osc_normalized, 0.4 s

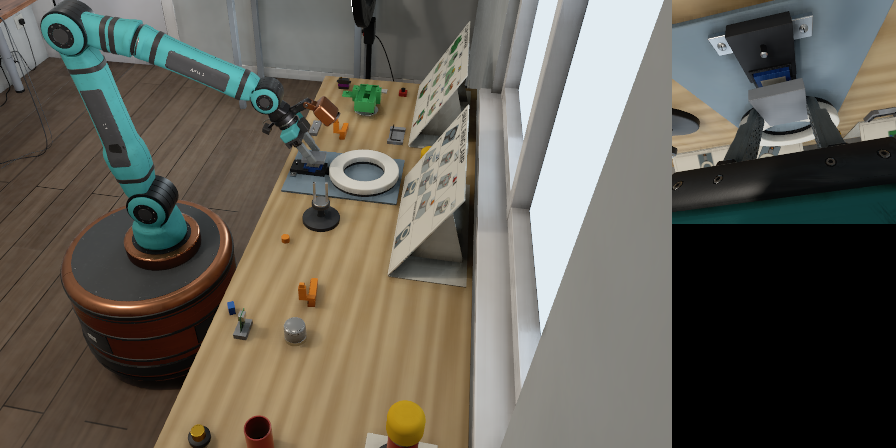R 587 -147 66, 54 -17 -83, 30 95 0, 49. Camera 426 -1578 1029, 12 75 -65, 99 -16 0

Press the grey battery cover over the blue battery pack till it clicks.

[-0.005, -0.008, -0.029, 0.004, -0.003, -0.026, 0.29]
